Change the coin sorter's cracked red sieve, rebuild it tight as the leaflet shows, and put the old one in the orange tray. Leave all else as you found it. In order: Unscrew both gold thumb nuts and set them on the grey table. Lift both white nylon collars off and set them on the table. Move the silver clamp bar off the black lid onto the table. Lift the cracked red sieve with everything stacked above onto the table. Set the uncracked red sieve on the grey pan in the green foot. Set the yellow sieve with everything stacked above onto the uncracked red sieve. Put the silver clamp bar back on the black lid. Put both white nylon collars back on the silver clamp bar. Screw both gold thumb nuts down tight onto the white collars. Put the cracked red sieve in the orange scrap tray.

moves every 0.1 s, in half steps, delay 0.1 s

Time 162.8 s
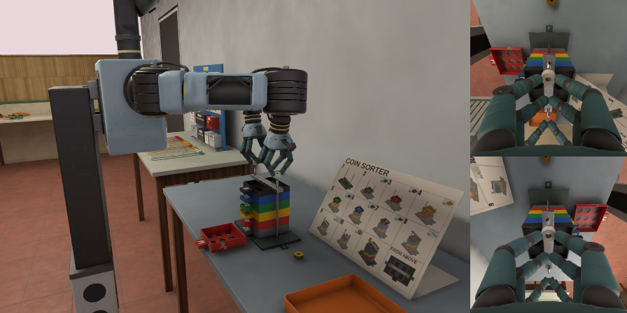C515 R532581516492598519408500460016t519484630i519516630m481508628r481493628e527514430 L520581544508598481591500541017t519516630i519483631m481493628r481507627e452520598

Lt500497499
R498504499 L498504499
R498514499t500505499i500494499m500499500r500501500 L500514500
R499522497 L500524500
R499528497 L500530500
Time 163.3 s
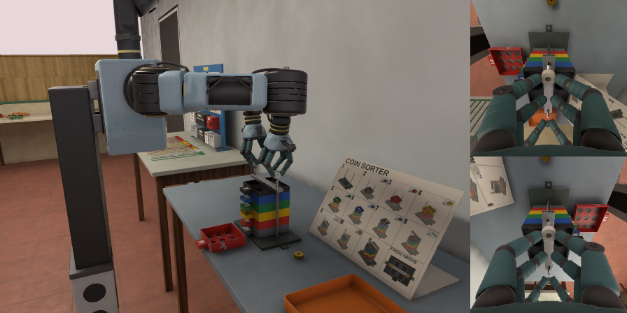C515 R532583516492598519408500460017t519484631i519517631m481511629r481491629e527515430 L520582544508598481591500541018t519516631i519483631m481490629r481510629e452521598

R498530499 L498530499
R498530499 L498530499
R498530499 L498530499
R498530499 L498530499
R498524499t500502499i500496499 L498524499t500498500i500503499
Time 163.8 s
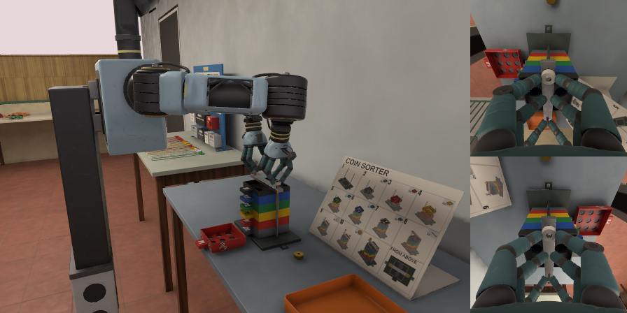C515 R532589516492598519408500460017t519484631i519517631m481510629r481492629e527517431 L520589544508598481591500540018t519516631i519483631m481490629r481510629e453523598

R498516499t500499500i500500499 L498516499t500501500i500499500
Rt500498500i500502500m500502500r500498500 Lt500502500i500498500m500498500r500502500
Rt500496500i500504500m500505500r500495500 Lt500504500i500496500m500495500r500505500
Rt500490500i500510500m500512501r500486501 Lt500509500i500491500m500488501r500512501
Rt500492500i500508500m500512502r500486502 Lt500507500i500493500m500488501r500512501
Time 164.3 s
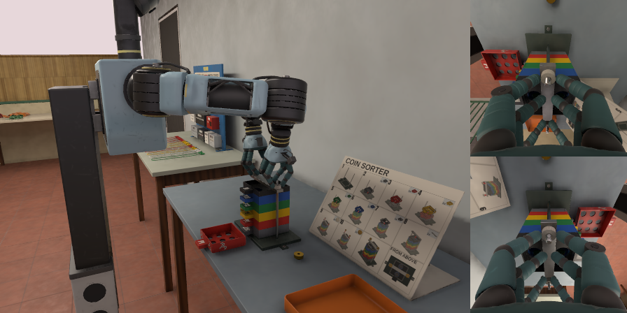C515 R532592516492598519408500460022t519481631i519520631m481512629r481489629e527519432 L520592544508598481591500541023t519519631i519480631m481487629r481513629e453525597

Ri500505500m500510502r500488502 Li500496500m500490501r500510501
Rm500507501r500493501 Lm500494501r500506501
hold
Rr500498500
R496498498
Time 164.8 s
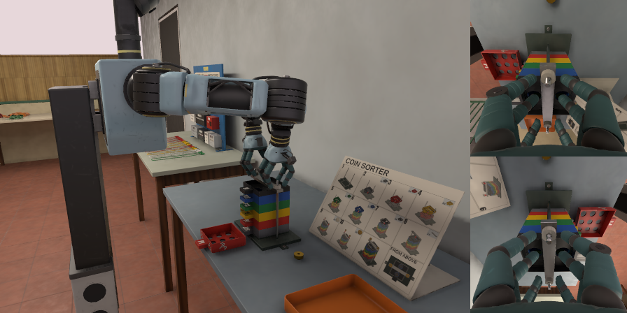C515 R532592516492598519408501460036t519474631i519526631m481525631r481475631e527519432 L520592544508598481591500541035t519525631i519474631m481475631r481525631e453525597

Lm500499500
hold
R498498499
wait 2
R494472480t500495500i500505500m500505500r500494500 L504472511t500506500i500495500m500494500r500506500
R494448458 L508446527
R504436425m500505500r500495500 L499434561m500495500
R518444399500494500500 L483442589500498500500m500498500
